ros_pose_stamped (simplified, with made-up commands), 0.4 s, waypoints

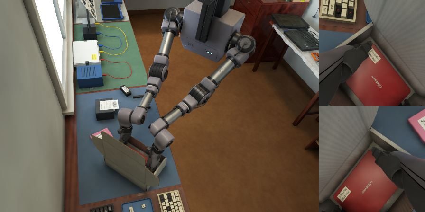R 703 -19 846, 18 78 -60, 27 -63 -73, 29, tips 55 104 74, 30 142 99, 5 153 102, -20 145 97, -44 120 88. L 703 43 845, 20 -77 -60, -26 -63 73, 29, tips 55 -104 74, 30 -143 97, 5 -153 103, -20 -144 98, -44 -119 89. Base. Camera 1203 408 1989, -58 -33 -75, -56 82 7
right_pose: {position: {x: 0.7033, y: -0.0192, z: 0.8460}, orientation: {x: -0.891, y: -0.087, z: -0.140, w: 0.424}}
right_gripper: {position: 0.0290}
right_thumb: {thumb_x: 0.0552, thumb_y: 0.1037, thumb_z: 0.0744}
right_index: {index_x: 0.0301, index_y: 0.1420, index_z: 0.0989}
right_middle: {middle_x: 0.0050, middle_y: 0.1533, middle_z: 0.1022}
right_ring: {ring_x: -0.0202, ring_y: 0.1452, ring_z: 0.0970}
right_little: {little_x: -0.0439, little_y: 0.1204, little_z: 0.0878}
left_pose: {position: {x: 0.7032, y: 0.0434, z: 0.8451}, orientation: {x: 0.892, y: -0.076, z: 0.147, w: 0.421}}
left_gripper: {position: 0.0290}
left_thumb: {thumb_x: 0.0550, thumb_y: -0.1039, thumb_z: 0.0743}
left_index: {index_x: 0.0303, index_y: -0.1429, index_z: 0.0974}
left_middle: {middle_x: 0.0050, middle_y: -0.1528, middle_z: 0.1026}
left_ring: {ring_x: -0.0201, ring_y: -0.1445, ring_z: 0.0975}
left_little: {little_x: -0.0435, little_y: -0.1190, little_z: 0.0893}
base: {forward: 0.0000, left: 0.0000, turn_left: 0.000}

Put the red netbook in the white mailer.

right_pose: {position: {x: 0.7037, y: -0.0245, z: 0.8458}, orientation: {x: -0.885, y: -0.086, z: -0.141, w: 0.434}}
right_gripper: {position: 0.0305}
right_thumb: {thumb_x: 0.0548, thumb_y: 0.1039, thumb_z: 0.0744}
right_index: {index_x: 0.0302, index_y: 0.1445, index_z: 0.0954}
right_middle: {middle_x: 0.0050, middle_y: 0.1540, middle_z: 0.1009}
right_ring: {ring_x: -0.0200, ring_y: 0.1452, ring_z: 0.0962}
right_little: {little_x: -0.0441, little_y: 0.1211, little_z: 0.0859}
left_pose: {position: {x: 0.7026, y: 0.0496, z: 0.8453}, orientation: {x: 0.887, y: -0.076, z: 0.149, w: 0.431}}
left_gripper: {position: 0.0293}
left_index: {index_x: 0.0301, index_y: -0.1420, index_z: 0.0981}
left_middle: {middle_x: 0.0050, middle_y: -0.1543, middle_z: 0.1007}
left_ring: {ring_x: -0.0197, ring_y: -0.1453, ring_z: 0.0966}
left_little: {little_x: -0.0447, little_y: -0.1225, little_z: 0.0848}
